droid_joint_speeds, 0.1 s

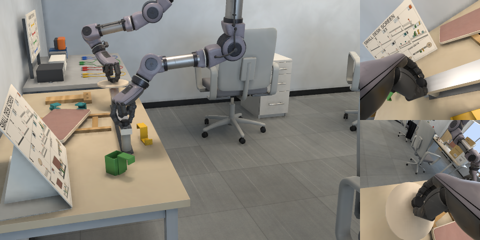R joints 40 4 39 27 -107 -137, 485 -261 896, -1 -1 -100, -71 71 0, 25, tips 14 27 124, 22 68 126, 5 66 125, -11 40 64, -27 38 58. L joints -6 -5 91 -20 -50 26, 444 273 867, 0 -1 -100, -94 -34 0, 24, tips 16 -27 124, 22 -65 125, 5 -67 125, -11 -40 63, -27 -38 56. Torso joints 628. Base. Camera 452 1587 1336, -15 -93 -34, -99 16 -1

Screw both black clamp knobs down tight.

[-0.72, 0.30, 1.26, 0.88, 0.49, 1.90, 0.91, 0.007, 0.018, -0.007, 0.000, -0.015, -0.004, 0.000, 0.000, 0.000, 0.000, 0.000, -0.012, 0.000, 0.000, 0.000, 0.07, 0.60, 0.21, 2.07, -0.36, -2.51, 0.91, 0.005, -0.023, -0.014, 0.000, 0.017, -0.004, 0.000, 0.011, -0.005, 0.000, 0.000, 0.000, -0.001, 0.000, -0.017, 0.000, 0.000, 0.000, 0.00]
